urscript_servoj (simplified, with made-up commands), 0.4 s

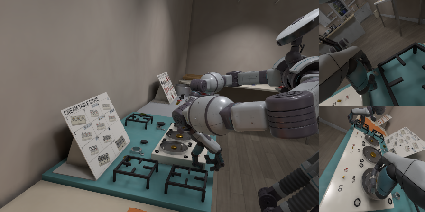R joints 100 55 -83 118 82 -51 -9, 617 -89 79, 0 0 -100, 34 94 0, 0, tips 24 44 132, 28 70 135, 9 56 78. L joints 108 68 -98 113 106 -101 -134, 481 380 37, -1 -1 -100, 100 0 -1, 12, tips 24 -35 133, 26 -81 135, 9 -55 93. Torso joints 421. Base. Camera 480 1355 532, 22 -95 -24, -97 -24 8
right: servoj([1.7412, 0.9551, -1.4475, 2.0619, 1.4276, -0.8903, -0.1529])
right: rq_move(255)
right: set_thumb([0.024, 0.044, 0.132])
right: set_index([0.028, 0.070, 0.135])
right: set_middle([0.009, 0.056, 0.078])
left: servoj([1.8848, 1.1952, -1.7126, 1.9758, 1.8514, -1.7692, -2.3466])
left: rq_move(229)
left: set_thumb([0.024, -0.035, 0.133])
left: set_index([0.026, -0.081, 0.135])
left: set_middle([0.009, -0.055, 0.093])
set_torso([0.421])
set_base([0.000, 0.000, 0.0000])

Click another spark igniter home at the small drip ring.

right: servoj([1.7368, 0.9528, -1.4486, 2.0569, 1.4283, -0.8877, -0.1574])
right: set_thumb([0.026, 0.052, 0.128])
right: set_index([0.029, 0.062, 0.130])
left: servoj([1.8838, 1.1935, -1.7135, 1.9749, 1.8496, -1.7685, -2.3441])
set_base([0.000, 0.000, -0.0002])
